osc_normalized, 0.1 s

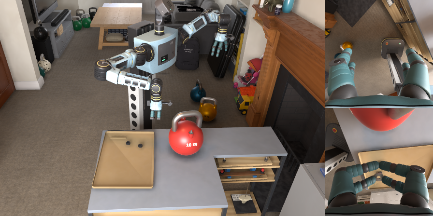R 323 -383 207, 1 -1 -100, 53 -85 1, 0, tips 19 -6 109, 19 7 108, -19 13 109, -19 -14 109. L 366 272 426, 0 0 -100, 0 -100 0, 112, tips 19 66 131, 19 -66 131, -19 -66 131, -19 66 131. Base. Camera 1112 -1416 1158, -49 67 -56, 80 60 2

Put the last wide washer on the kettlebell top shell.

[0.055, 0.110, 0.041, 0.001, 0.002, 0.213, 1.00, 0.000, 0.000, 0.000, 0.000, 0.000, 0.000, 0.000, 0.000, 0.000, 0.000, 0.000, 0.000, 0.000, 0.000, 0.000, 0.000, 0.000, 0.000, -1.00, 0.000, 0.000, 0.000, 0.000, 0.000, 0.000, 0.000, 0.000, 0.000, 0.000, 0.000, 0.000, 0.000, 0.000, 0.000]
